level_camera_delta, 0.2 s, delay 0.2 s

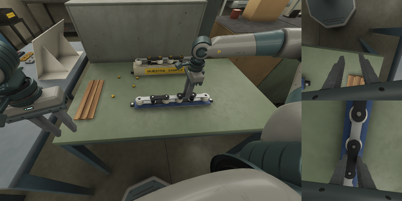R 200 466 453, 1 100 0, -7 0 100, 24. L -292 367 186, 0 100 0, -93 0 -36, 38. Camera 534, 0 75 66, 100 0 0

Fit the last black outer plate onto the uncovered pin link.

R498507500500500500489 L500500500
